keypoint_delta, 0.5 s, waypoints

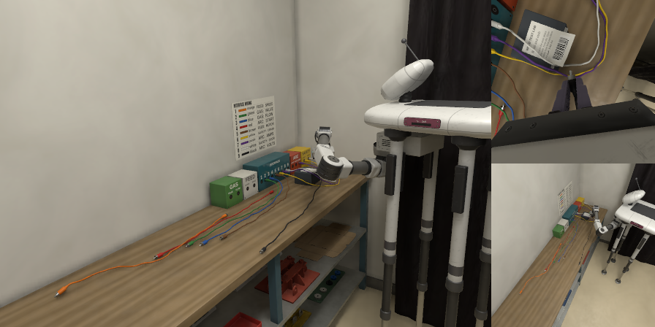R 385 540 1852, 3 91 42, 100 0 -6, 14. Base. Camera 668, -2 26 97, 100 7 0

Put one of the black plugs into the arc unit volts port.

R631496637470500484440500503 B500500500
